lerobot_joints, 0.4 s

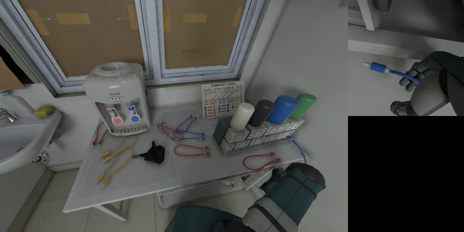R joints 47 81 87 -66 -57, 501 -510 520, 11 -86 -49, 95 -5 31, 31, tips 15 24 124, 21 70 125, 4 69 125. Torso joints 437. Base. Camera 22 190 1397, 73 15 -66, 20 -98 0
{"j1.pos": 47.4, "j2.pos": 80.6, "j3.pos": 87.3, "j4.pos": -65.9, "j5.pos": -56.5, "grip.pos": 32, "thumb_x.pos": 15.0, "thumb_y.pos": 23.9, "thumb_z.pos": 124.0, "index_x.pos": 21.4, "index_y.pos": 69.6, "index_z.pos": 124.9, "middle_x.pos": 4.2, "middle_y.pos": 69.4, "middle_z.pos": 124.9, "t1.pos": 437.4, "forward.pos": 0.0, "left.pos": 0.0, "turn_left.pos": 0.0}

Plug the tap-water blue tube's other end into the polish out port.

{"j1.pos": 47.3, "j2.pos": 81.8, "j3.pos": 86.2, "j4.pos": -66.0, "j5.pos": -56.9, "grip.pos": 32, "thumb_x.pos": 15.0, "thumb_y.pos": 23.4, "thumb_z.pos": 124.0, "index_x.pos": 21.6, "index_y.pos": 69.9, "index_z.pos": 125.3, "middle_x.pos": 3.9, "middle_y.pos": 69.6, "middle_z.pos": 124.7, "t1.pos": 437.4, "forward.pos": -0.1, "left.pos": 0.0, "turn_left.pos": 0.0}
